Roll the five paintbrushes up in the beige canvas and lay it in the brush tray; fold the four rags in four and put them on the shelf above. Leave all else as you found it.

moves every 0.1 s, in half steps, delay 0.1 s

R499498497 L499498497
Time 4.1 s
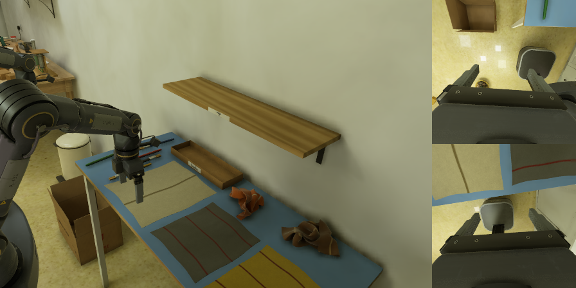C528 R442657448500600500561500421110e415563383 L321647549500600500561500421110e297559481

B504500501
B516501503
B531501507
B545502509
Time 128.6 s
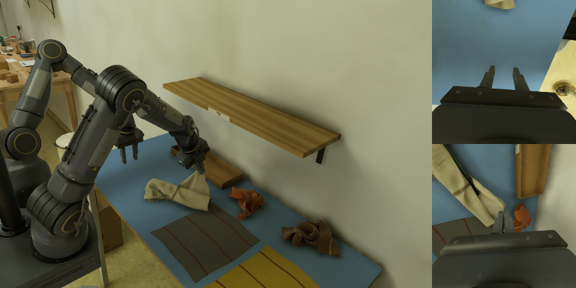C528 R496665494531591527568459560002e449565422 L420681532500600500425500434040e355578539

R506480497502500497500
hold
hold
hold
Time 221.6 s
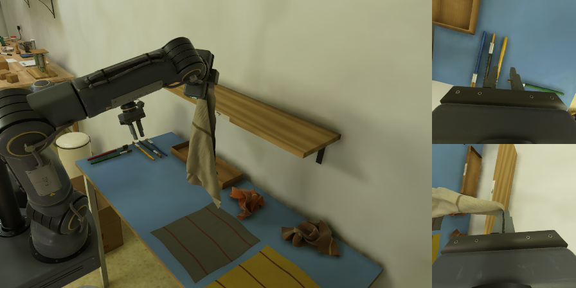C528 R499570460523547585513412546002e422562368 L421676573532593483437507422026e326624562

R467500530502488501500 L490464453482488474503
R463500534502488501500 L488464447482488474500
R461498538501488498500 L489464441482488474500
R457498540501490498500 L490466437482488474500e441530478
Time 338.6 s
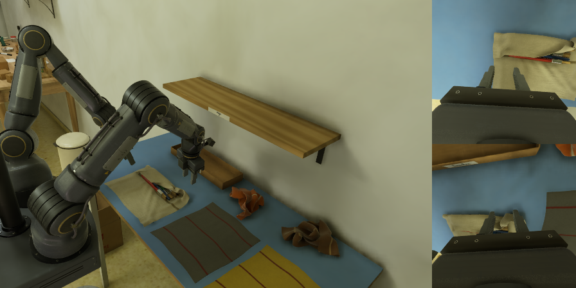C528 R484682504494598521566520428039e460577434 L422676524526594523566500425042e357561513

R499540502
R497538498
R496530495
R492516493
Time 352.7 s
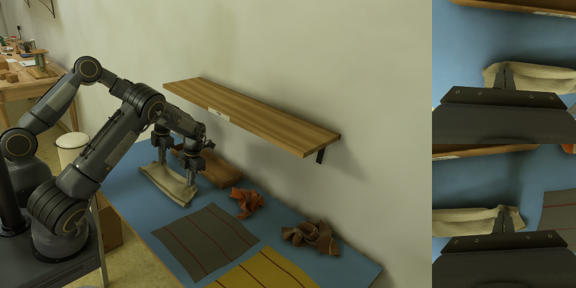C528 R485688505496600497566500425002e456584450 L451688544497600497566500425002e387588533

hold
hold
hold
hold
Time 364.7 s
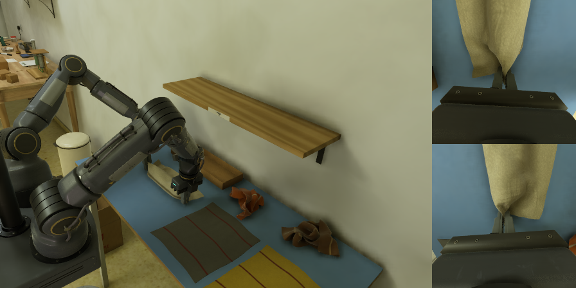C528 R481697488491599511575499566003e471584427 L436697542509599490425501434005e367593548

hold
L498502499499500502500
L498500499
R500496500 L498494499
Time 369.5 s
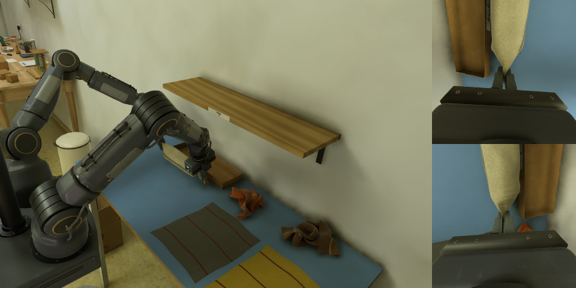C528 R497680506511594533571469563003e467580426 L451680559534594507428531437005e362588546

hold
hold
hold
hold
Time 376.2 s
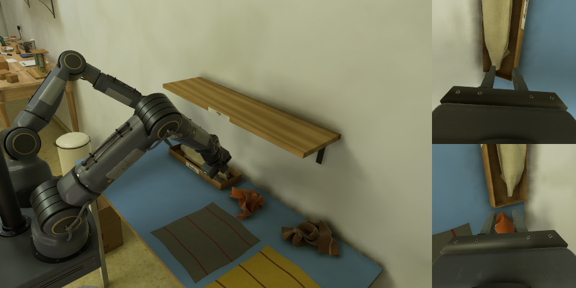C528 R517678505529585544564448557037e469581424 L462678568547585523436552443037e368586542

R491488410486500513500 L496488406488500516500
R494490409485500515505 L497490407488498516500
R494490412485500515500 L499492408488498516500
R496494413486502513500 L504492408489500515505
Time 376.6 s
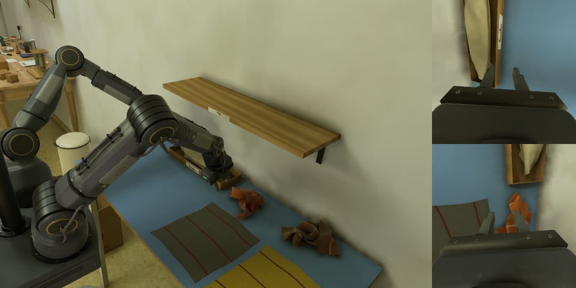C528 R515675488522591536568459561042e468577410 L461675550538591518431541440040e372581536

R499496417486502513500 L506494407488500514500
R503496421488500514504 L509496411488500514500
R505498422489500512500 L512500413490500513500e540512486
R506502421491500511500 L516502410491500511503
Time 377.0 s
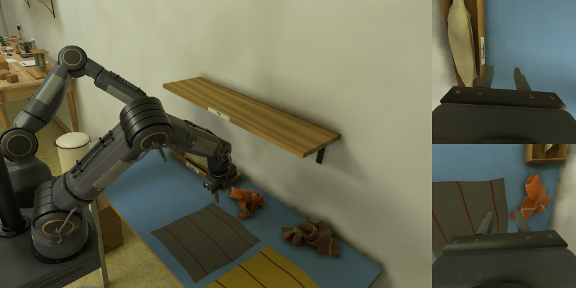C528 R515674468512596525572474564046e466575401 L462674529527596509428526436045e378580532

R506506423492500509500 L518506411491500509500
R508506424495500509504 L519508410490500506500
R509510427495500509500 L519510412492500507500
R509512427492500509500 L524512412492500507505
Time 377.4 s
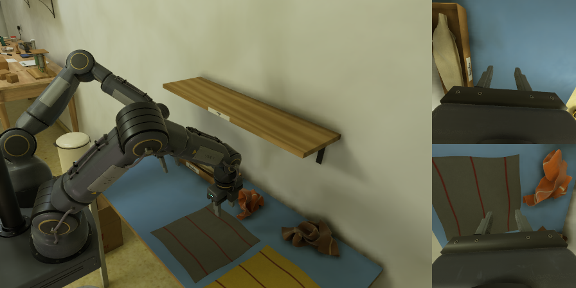C528 R517675451505598520574483565050e465575394 L467675509520598503426517435048e387583527

R509516427492500509500 L528516410492500507500
R511518431492500509504 L528518413492500507500
R513522432493500508500 L530522414492502507500
R515524433495500509500 L533524413490500506504
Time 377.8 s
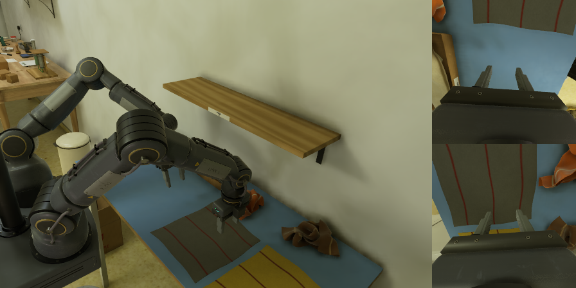C528 R520679436498599516575491566054e467577390 L473679490515599497426509434053e398587519

R518526432494500510500 L537526410490500506500
R517526441493500508500 L536526419493500505500
R509516464495500504500 L521516450495500504500
R501504487497500501503 L505504482
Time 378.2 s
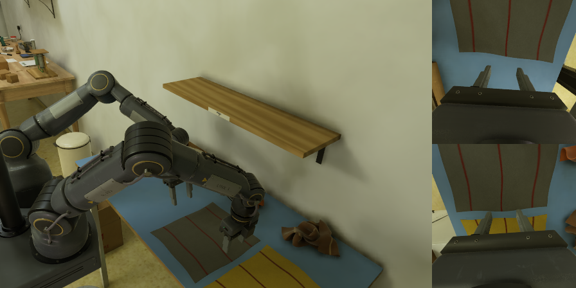C528 R524684422491599512575499566054e470582386 L481684472510599491425501434057e410596510

hold
hold
R497498501500500500500
hold
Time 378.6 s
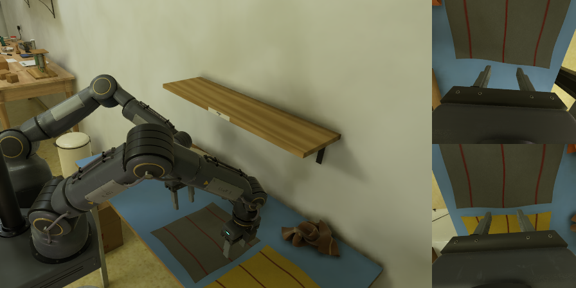C528 R524685420491599510575500566057e471583386 L482685470509599490425500434057e411597508

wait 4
R499496502
hold
R496498503
hold
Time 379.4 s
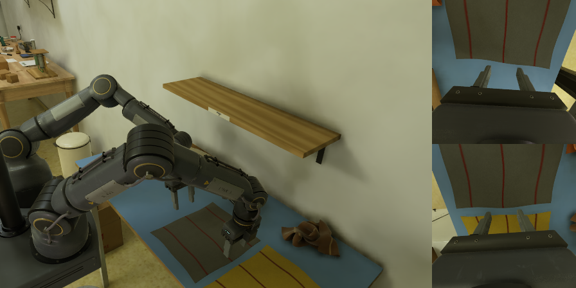C528 R524685421491599510575500566057e471583386 L482685470509599490425500434057e411597508

hold
R495524502497500496500 L505526496502502501500
R490550506494502494497 L510550490505502503497
R487556507494502494500 L514558487508502507500
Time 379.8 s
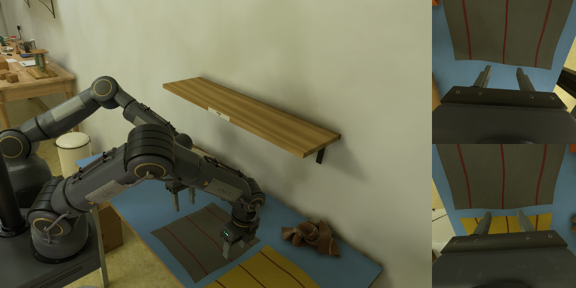C528 R524689421492599509575500566057e471583387 L483689469508599491425500434057e412598507

R491542504492502493500e516516509 L510544490508502507500
R491528504492504493500e510510510 L504530493507504504500
R494518503494504494494 L502518497507504504494
L500508500503502502500
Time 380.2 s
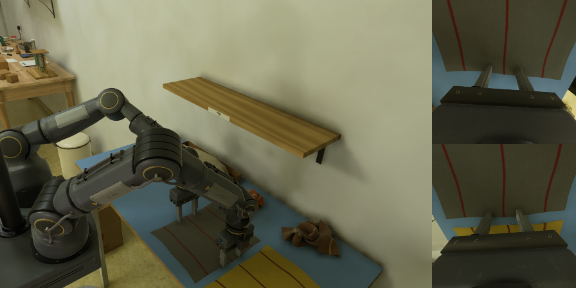C528 R522697422497600504577500564048e474586389 L485697467504600496423500436048e418606501

R497506498501500503492 L498508499498500499492
R496506500504500505500 L498508499495500497500
R496506500504500505494 L497508501495500497494
R497506498504500505500 L497508501496500495500
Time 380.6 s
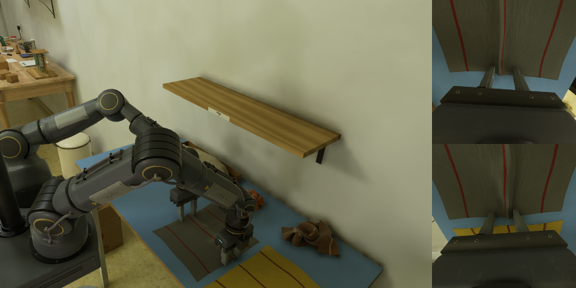C528 R522697422496600505577500564040e474586389 L485697467504600496423500436040e418607501

R497506498504500505494 L497508501496500495494
R497506498504500505500 L497508501495500497500
R496506500504500505493 L496508503495500497493e497506517
R496506500504500505500 L497508501496500495500e497506517
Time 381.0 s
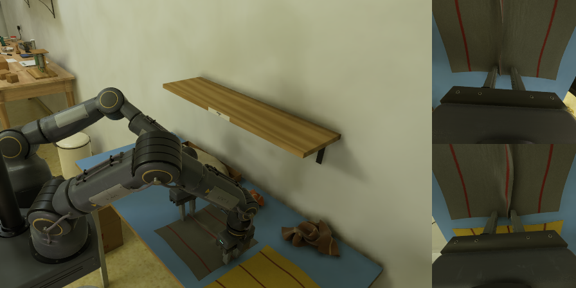C528 R522697422494599508577500564023e475587388 L485697467507599492423500436024e418606503

R495506497504500505494 L496508500496500495493
R495506497504500505500
R497506498504500505491 L496508503497500498491
R497506498504500505491 L496506503496500495491
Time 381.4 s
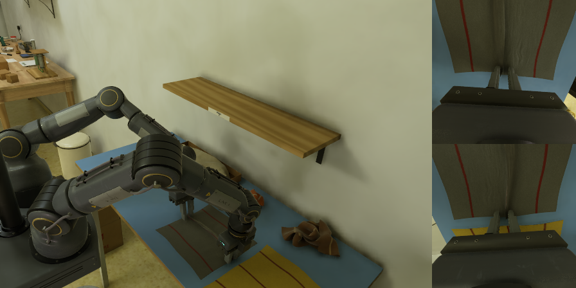C528 R522697422491599511577499564012e475588386 L485697467509599489423500436011e417606505

R495506497504500505495 L496506503496500495495
R495506497503500504495 L496508503495500497500
R497506498503500504500 L496508503497500498500
R497506498503500504500
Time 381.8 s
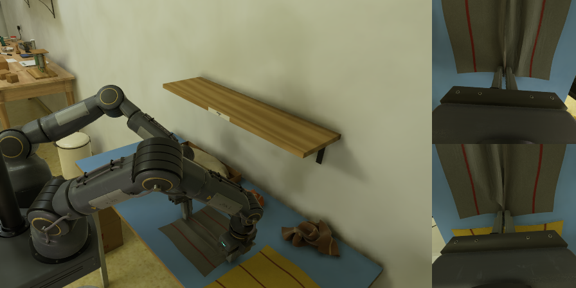C528 R522697422489598514577499564004e476589385 L485697467512598486423500436007e416606508

hold
hold
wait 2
R495484497 L495486504
R493464496 L493464505
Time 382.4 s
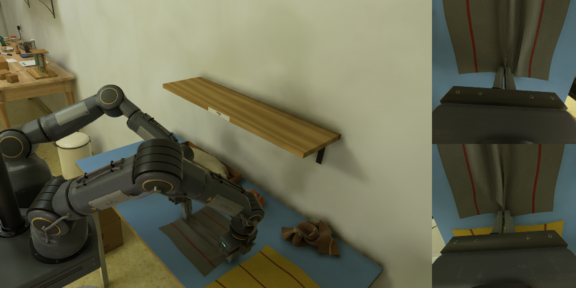C528 R522697422488598515577499564004e476590384 L485697467512598485423500436003e416606508

R493448496498500499500 L493448505
R493446496 L492448502
R497448498 L493452501
R499452497 L493454501502500501500
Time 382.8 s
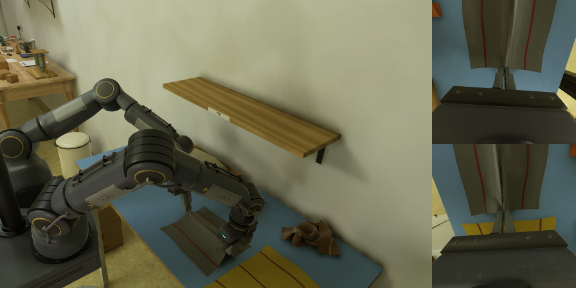C528 R521687422488598514577500564004e472585384 L485687467512598486423500436003e413601509

R498456499498500499500 L495456502
R497458498 L496458500
R498458499 L496460500
R500460500498498499500 L494464499502498501500
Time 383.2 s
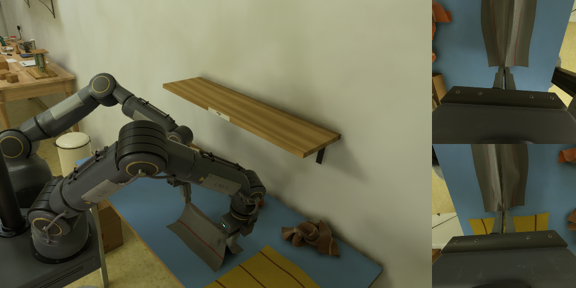C528 R521678422488598514577500564004e468580384 L484678467512598486423500436003e411596508

R503462504499486497500 L490464494502486501500
R507462508497472496500 L484464488501472503500
R511464518497466496500 L475464479501466503500
R515466527497466496500 L468466471501466503500
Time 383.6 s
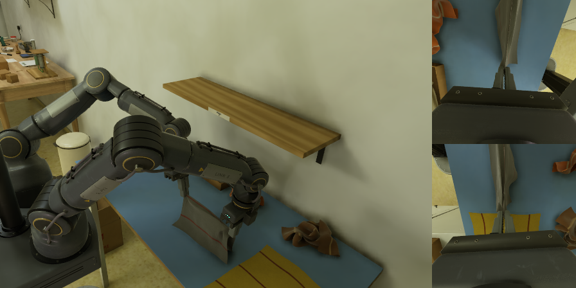C528 R522670423489599511568500574004e466578385 L482671465512599489432500426003e408591506

R516466532496464495500 L465466464502464501500
R515470534496464495500 L464470462503464504500e485470473
R514478536497464496500 L466478463501466503500
R511486534497466496500 L471486465501466503500
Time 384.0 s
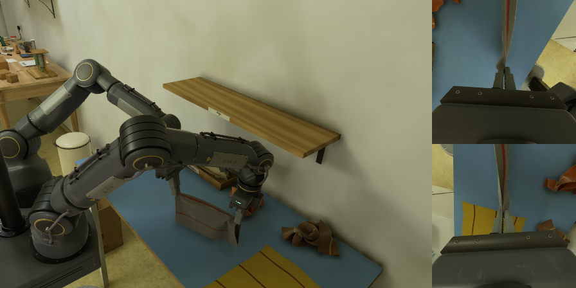C528 R526664430489599506546500589004e468579388 L475664458513599493454500411003e404583501

R506492531499466493500 L477492467502464501500
R502496529500464491500 L483498470500464500500
R499498530501464494500 L487500465500464500500
R498498533501464494500 L490498460500464500500
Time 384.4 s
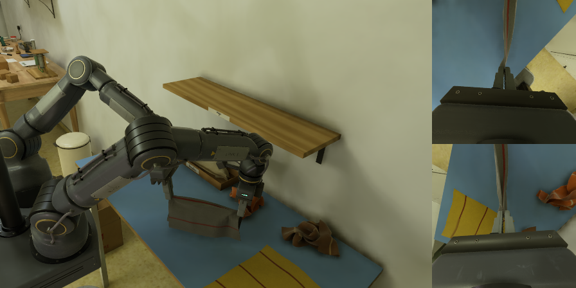C528 R528663437492600503521499598004e470581392 L471663451514599497479500402003e402579494

R496500532502464492500 L495498456501464498500
R492500535502464492500 L499500453501464498500
R490498538502464492500 L501500453499464497500
R488498537501464494500 L503500454499464497500
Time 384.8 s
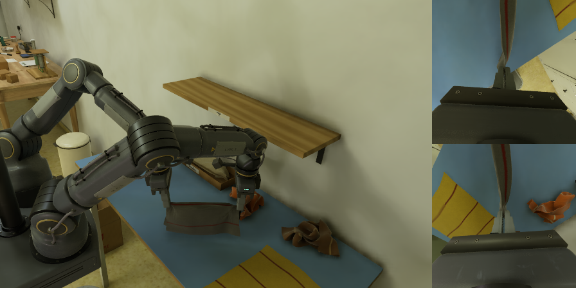C528 R528663443496600503498497600004e471581394 L471663442515599501502501400003e402578484

R486498538501464494500 L504500452499464497500
R485500535502464492500 L505500455501464498500
R484500537502464492500 L506500457501464498500
R481498538501464494500 L505500462501464498500
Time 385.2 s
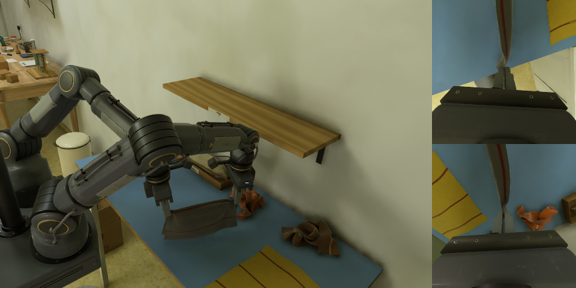C528 R525664452501600503468497595004e472581396 L473664431515599506532501405003e404579473

R479500537501464494500 L504500468499464497500
R478500536502464492500 L504500472499464497500
R474500534502464492500 L502502480500464500500
R475500532500466491500 L500502488498466499500
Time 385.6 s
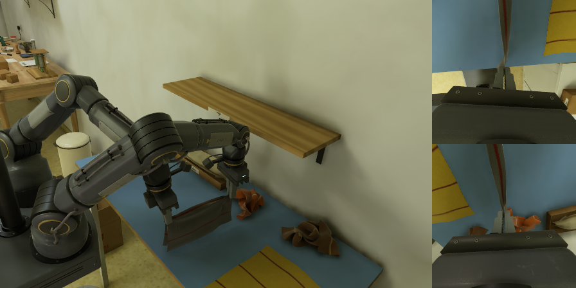C528 R521664459505600505444498583004e472581398 L474664425514598510556500417003e405583464

R472504533495478493500 L492506502494478494500
R470510533491492491500 L482510515491492491500
R469518535490500490500 L473518528488500489500
R468524532488500489500 L464524535487502490500e478466552
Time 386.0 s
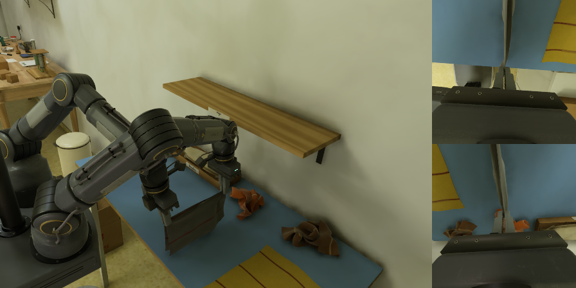C528 R516665465509600503434504575004e471580401 L473666425516598509566496425003e403581463

R470528533488500489500 L461526540487500490500e478470552
R469530535488500489500 L461528540487500490500e476472546
R467528534488500489500 L463528537488500489500e477476540
R467526534486500488500 L465528533486500488500e479478537
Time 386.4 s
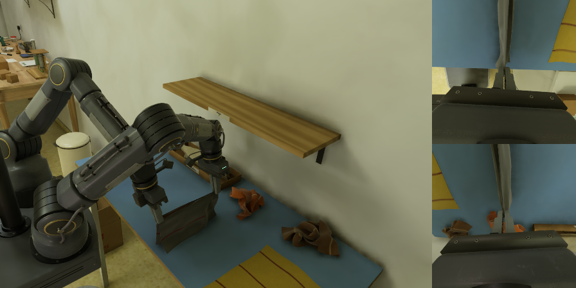C528 R509672473518598493435517574004e472581410 L465672435525597498565482426003e398574474

R467528534485500485500 L465528533485500487500
R469528535485500485500 L467530534485500487500
R470530533485500485500 L467530534485500487500
R470530533485500487500e497528567 L467530534485500487500
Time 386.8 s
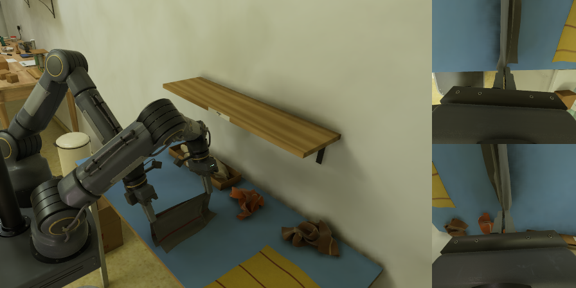C528 R503678481527595482437531571004e472583423 L459679442534593488563468429003e393570480

R468528532485500487500e494530568 L468530532485500487500
R470526533485500485500e490528568 L471528532485500487500
R471526532485500485500 L471526532485500487500
R468528532485500487500 L469528531485500487500
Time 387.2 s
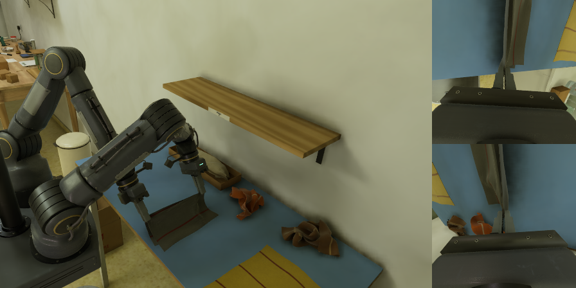C528 R497684487535590473440544568004e470589437 L453685448542588479559456433003e391568483

R472526530485500487500 L470528529485500487500
R471526532485500485500 L470526529485500485500
R472524530485500485500 L471524532485500485500
R473522528485498487500 L473522528486500488500
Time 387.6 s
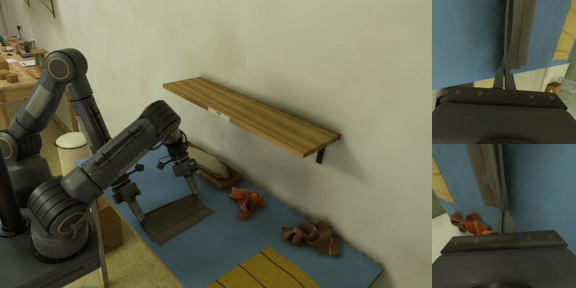C528 R491691494545581462446558561004e465596452 L447691455551580468553442439003e393569481

R483514518 L483514518491500492500e523518513
R493504505497500496500 Le511508501
hold
hold
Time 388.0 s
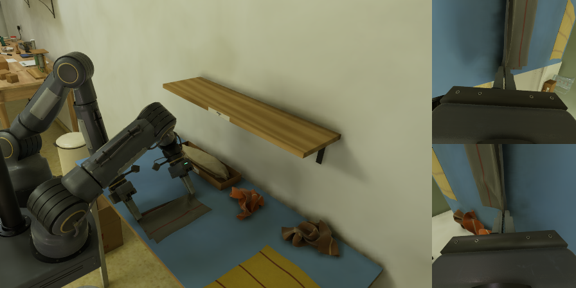C528 R488693497549576458449564558004e461601460 L444694459555576464551436443003e397573483

hold
hold
R500498500 L499500497
R500500500
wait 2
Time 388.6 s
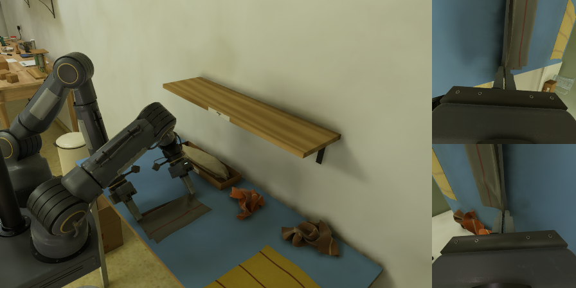C528 R488693497549576458449564558004e461601460 L444694459555576464551436442003e397573483

hold
R490484510506500506500 L487484511506500506500
R478468522512500511500 L477470521512500511500
R473460528517500514500 L471462527515500513500
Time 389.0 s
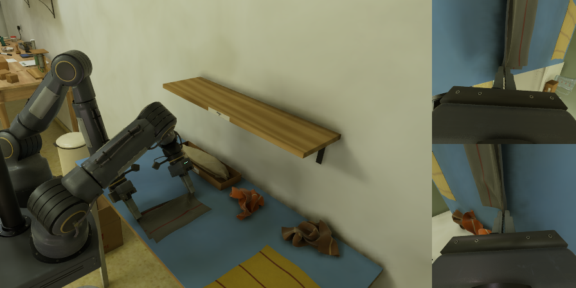C528 R488693498548578459448562559004e462600459 L443693459554577465552438441003e396571483

R472462530517500514500 L470464529515500513500
R472464530515500513500 L470464529517500514500
R471466532515500513500 L470466529516502516500
R471464532517500514500 L472466530515500515500
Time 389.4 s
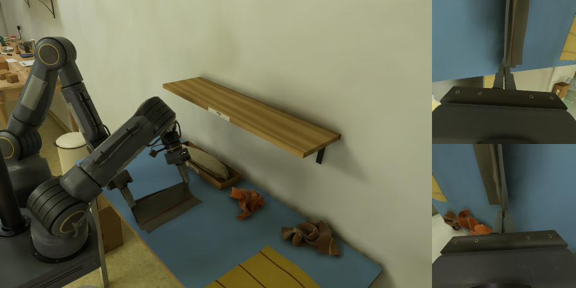C528 R481684505538587470442548566004e462595455 L437684466544586476558452434003e382563491

R472464533517500514500 L470464533515500513500
R470464533515500513500 L467464534517500514500
R466462536515500513500 L465462533517500514500e446498548
R463458541517500514500 L463460537515500515500e443496537
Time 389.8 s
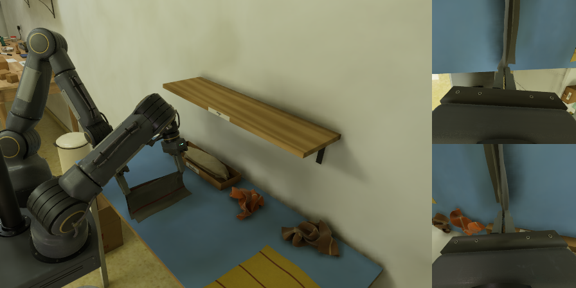C528 R475677512529594480438534571004e462591452 L431677474535593487562466429003e370561505

R463456541517500514500 L461458540515500515500e443492521
R464458539515500513500 L462460538516500516500e449490508
R465464538515500513500 L463466537517500514500
R467472534517500514500 L468472532517500514500
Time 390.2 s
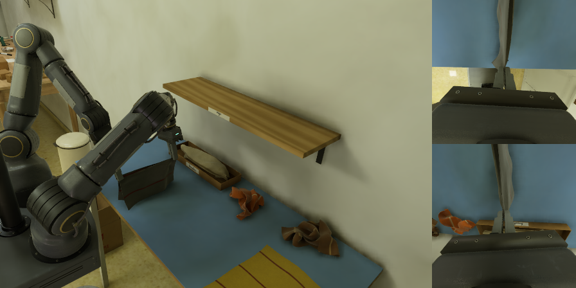C528 R467668521519598492435519574004e461589451 L423668482525597498565481426003e357559510

R472478530517500514500 L470478529515500515500
R476486526513500510500 L475486525512500511500
R477492524508500507500 L477494524508500507500
R478494522504498505500e500514512 L478496522506500506500
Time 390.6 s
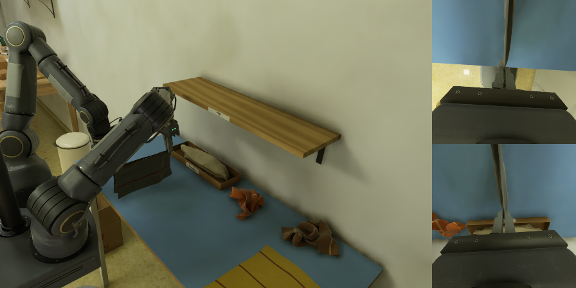C528 R461664528510599502434506575004e461589450 L417664489517598507566494425003e351558509

R482496520505500503500 L480496519504500505500
R488498514505500503500 L484496512504500505500
R491498509506500506500 L490498506506500506500
R501504498509500508500 L499504497508500507500
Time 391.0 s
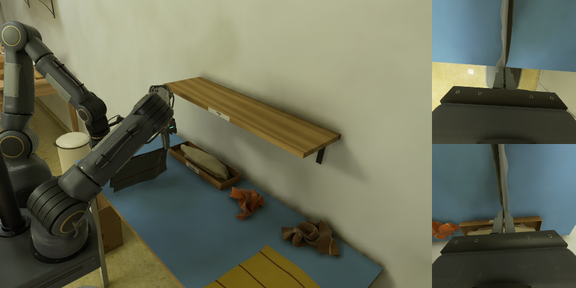C528 R458664532507600505434501575004e461591452 L414664493514598510566499425003e348558509

R511510485511500509500 L511512485511500509500
R522518473513500510500 L519520474512500511500
R529524466513500510500 L527526465512500511500
R533528461512500511500 L531530460512500511500
